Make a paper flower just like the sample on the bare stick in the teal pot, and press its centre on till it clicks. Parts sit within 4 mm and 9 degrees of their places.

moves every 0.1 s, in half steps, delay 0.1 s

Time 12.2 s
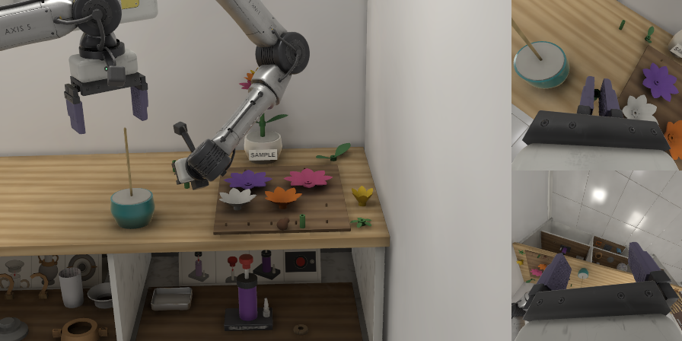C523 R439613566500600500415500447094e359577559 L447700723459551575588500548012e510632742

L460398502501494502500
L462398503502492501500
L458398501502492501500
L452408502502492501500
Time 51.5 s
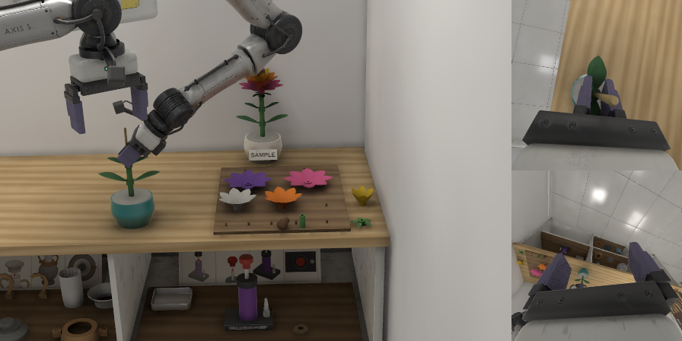C523 R439613566500600500415500447094e359577559 L411692722429571499498500600018e505624763

L500500500500500500518
hold
hold
hold
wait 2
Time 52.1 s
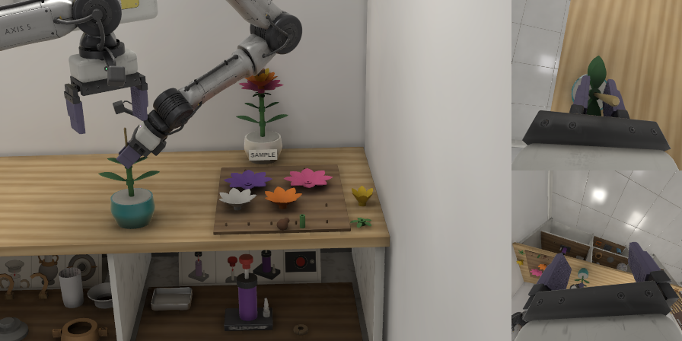C523 R439613566500600500415500447094e359577559 L411692722429571499498500600028e505624763

L502498501
L512490501
L527478501
L553464502
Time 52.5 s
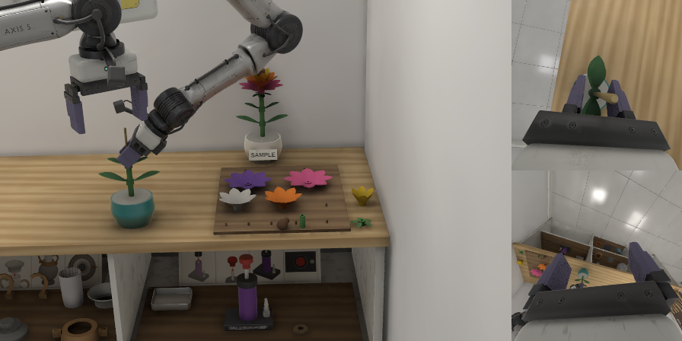C523 R439613566500600500415500447094e359577559 L412691722429571499498500600036e506623763

L575458499500504500500
L593480493500512500500
L601510487499518502500
L604528482500520500500
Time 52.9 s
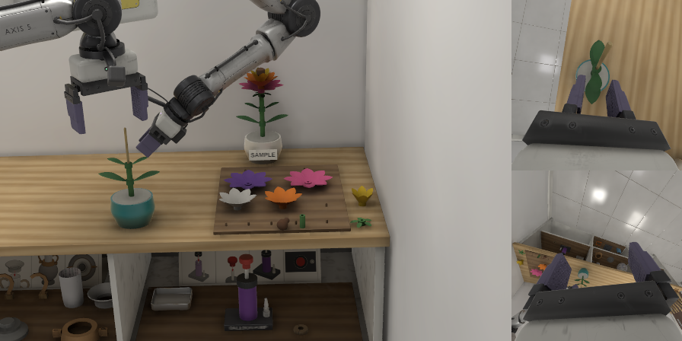C523 R439613566500600500415500447094e359577559 L424684722429571500500500600036e518612761

L604532482500522500500
L604534484500524500500
L604536484500524500500
L602534483500524500500
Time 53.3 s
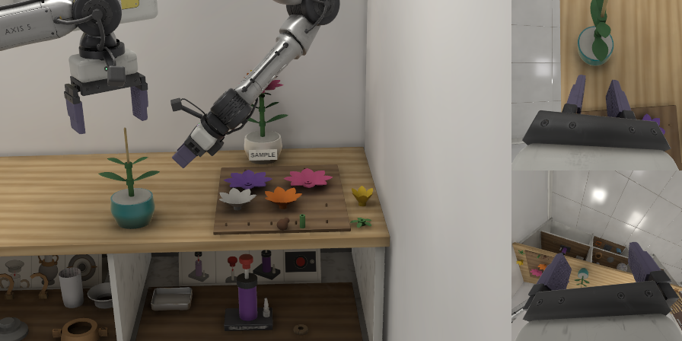C523 R439613566500600500415500447094e359577559 L449691718430571513518500598036e529606753

L604534484500522500500
L604534484500522500500e514498469
L604534484500524500500
L604536482500524500500
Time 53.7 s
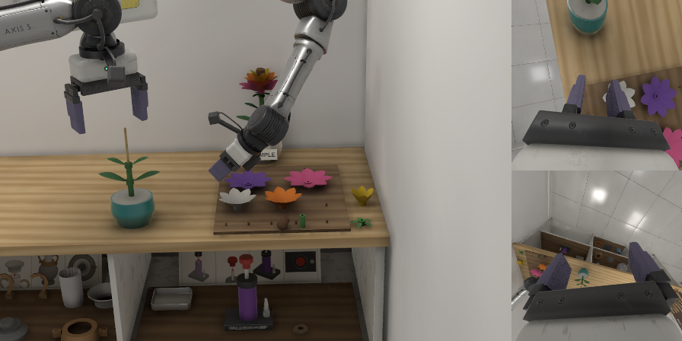C523 R439613566500600500415500447094e359577559 L471698714433570524534500594036e532604747

L604536484500524500500
L604534484501524498500
L604534484501522498500
L600534483501522498500
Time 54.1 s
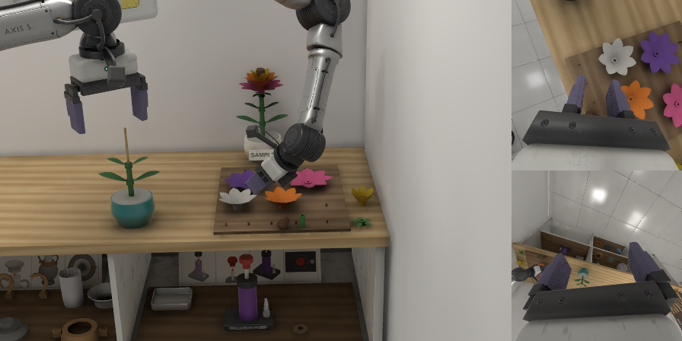C523 R439613566500600500415500447094e359577559 L494706711438570535550500587036e533607740

L593532485500522500500
L570524487500516500500
L545516493501510498500
L521508497
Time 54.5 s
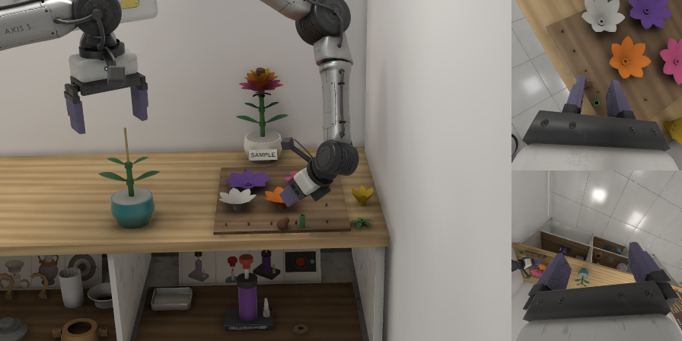C523 R439613566500600500415500447094e359577559 L513712707443570544562501579036e533612732

L506504500
hold
hold
hold
hold
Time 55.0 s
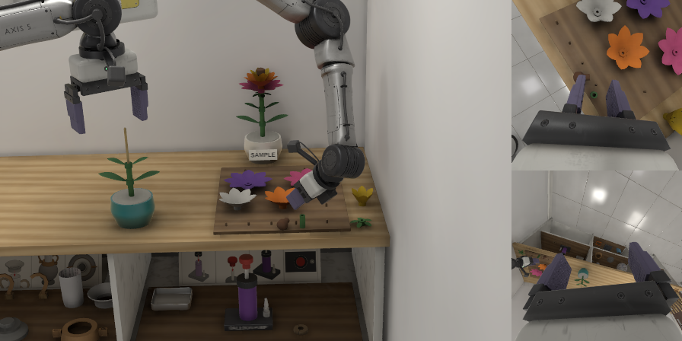C523 R439613566500600500415500447094e359577559 L516713707445570545563500577036e532613730

L502512501500502500497
L504526501498502499497
L502540501
L500544500
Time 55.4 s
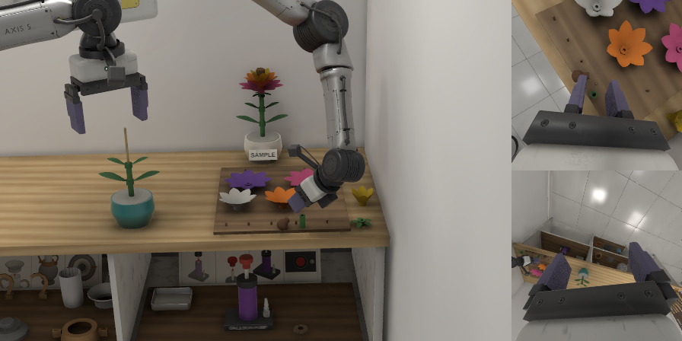C523 R439613566500600500415500447094e359577559 L517717707445571545564501577033e531614729

L500538500
L500526500
L502514501
hold
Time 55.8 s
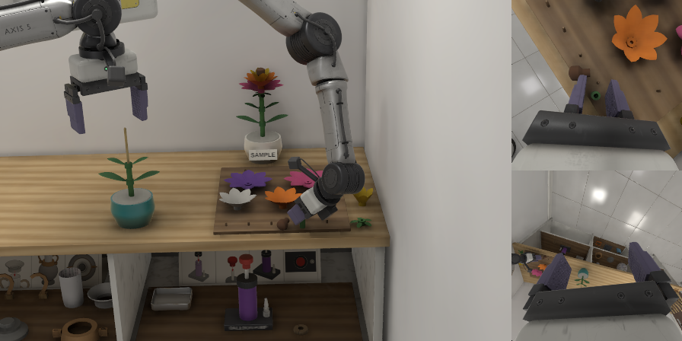C523 R439613566500600500415500447094e359577559 L516724707445571545564501577033e527620725

hold
hold
L500500500500500500467
hold
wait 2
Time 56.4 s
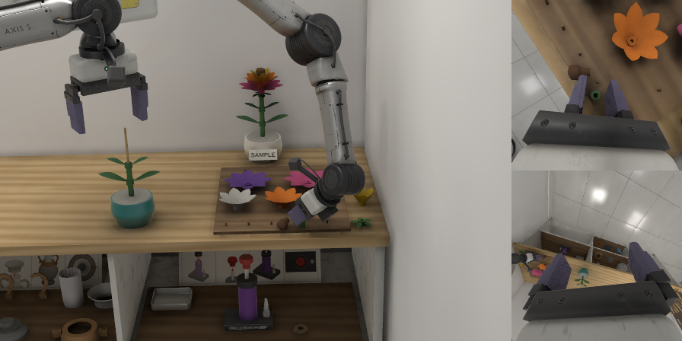C523 R439613566500600500415500447094e359577559 L517724707445571545564500577028e527621724

hold
hold
L500498500
L500484500
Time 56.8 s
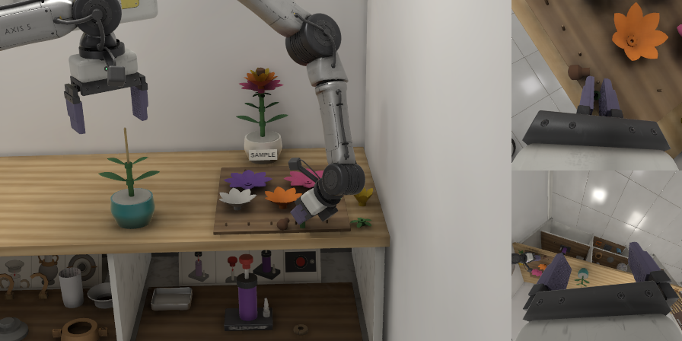C523 R439613566500600500415500447094e359577559 L517724707445571545564501577012e527621724

L498468499e521470514
L491442502500502500500
L476424504502506501500
L449426512502512501500
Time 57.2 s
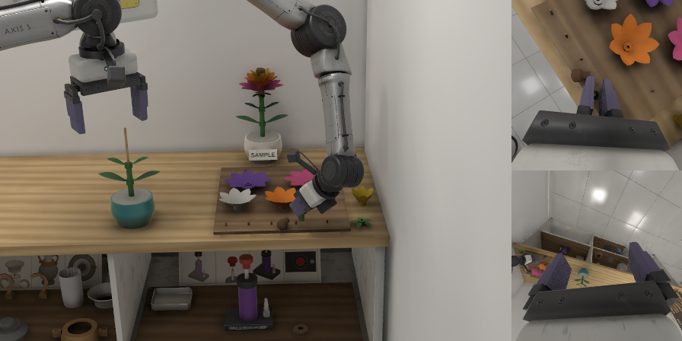C523 R439613566500600500415500447094e359577559 L516717707446571545565500576012e531615728

L424438515500516500500
L411446516499518502500
L411446518501520502500
L412446518502520501500
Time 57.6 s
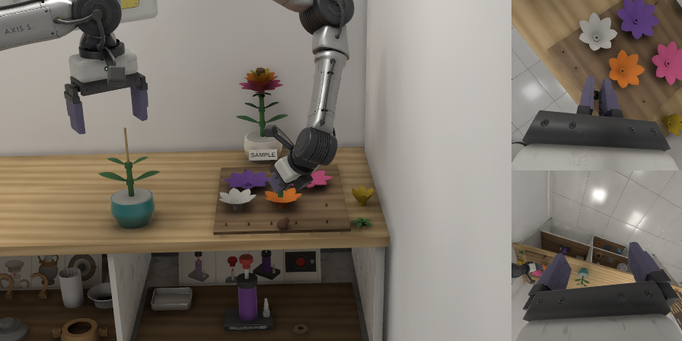C523 R439613566500600500415500447094e359577559 L501703709452571551573500569012e535606735

L411446516500520500500
L411448516501518502500
L411448516501518502500
L411446516502520501500
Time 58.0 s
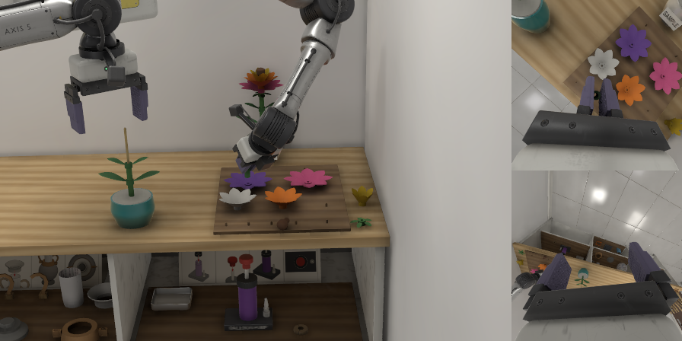C523 R439613566500600500415500447094e359577559 L485693713459571557581500559012e535605738

L411446516500520500500e492522481
L412446514500520500500
L413448515500520500500
L411448516501520502500
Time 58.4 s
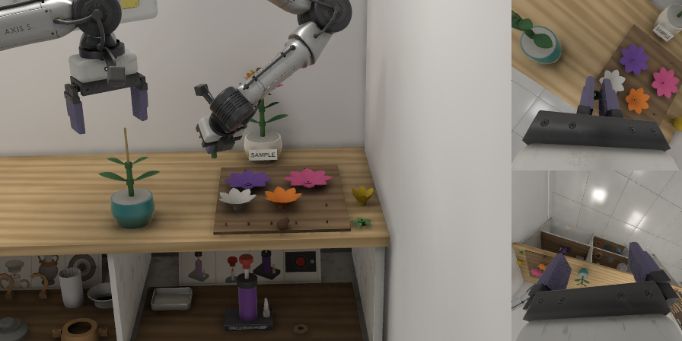C523 R439613566500600500415500447094e359577559 L464680717469571563590500545012e533609734

L411448516501520502500
L412448514500520500500
L411450516500520500500
L407460517500520500500
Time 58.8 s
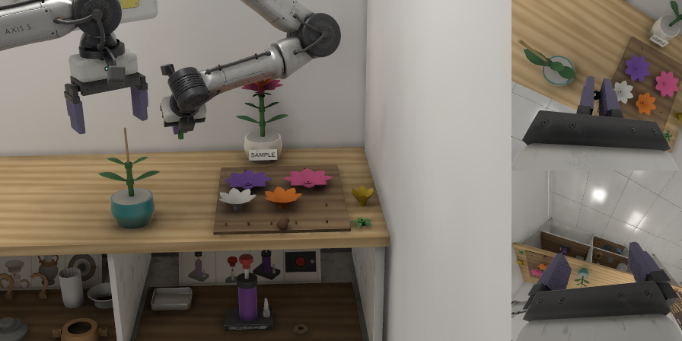C523 R440613566500600500415500447094e359577559 L445669720478571567595500531012e526622727

L403470516502520501500e415578428
L403484516502518501500e410570410
L412494512500516500500e413554407
L433500511500514500500e428536434
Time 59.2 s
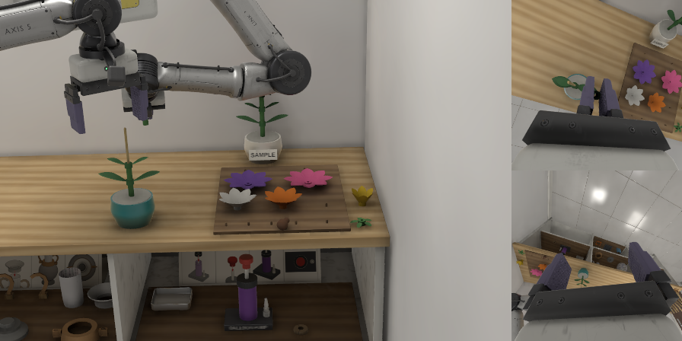C523 R439613566500600500415500447094e359577559 L426662724488571570598500518012e508638712

L457502507e451522466
L481502503502504501500e478510490
Le494504498
hold
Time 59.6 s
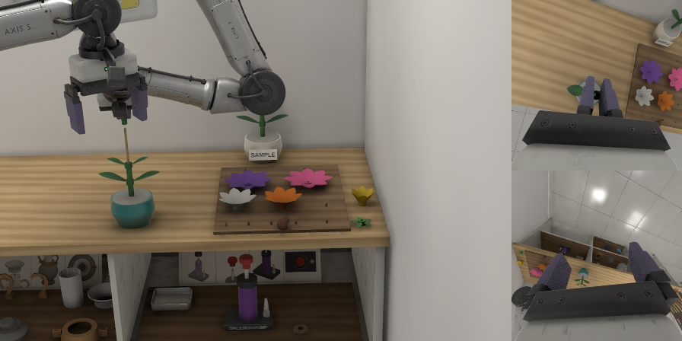C523 R439613566500600500415500447094e359577559 L414662726493571570600500510012e496644703

hold
hold
L500508500
L502514499
L502514499
